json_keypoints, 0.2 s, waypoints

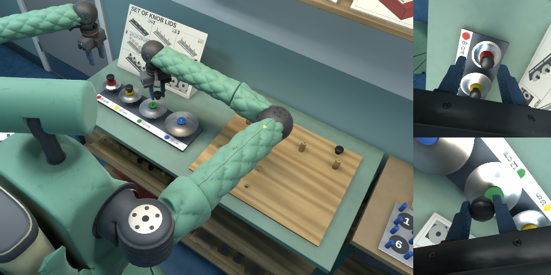R 606 184 138, 0 -1 -100, -85 53 0, 33. L 578 481 197, -1 0 -100, 100 6 -1, 48. Base. Camera -149 -531 1124, 54 34 -77, 57 -82 4
{"right": {"points": [606.0, 184.3, 257.9, 628.3, 169.7, 137.9, 583.6, 197.5, 137.8]}, "left": {"points": [578.4, 481.4, 316.5, 611.8, 483.5, 196.3, 543.7, 479.5, 196.7]}, "base": [0.0, 0.0, 0.000]}

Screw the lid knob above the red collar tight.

{"right": {"points": [599.9, 207.5, 247.2, 623.0, 197.4, 127.2, 576.6, 216.0, 127.1]}, "left": {"points": [596.7, 453.9, 289.5, 628.4, 463.9, 169.3, 563.3, 443.5, 169.8]}}
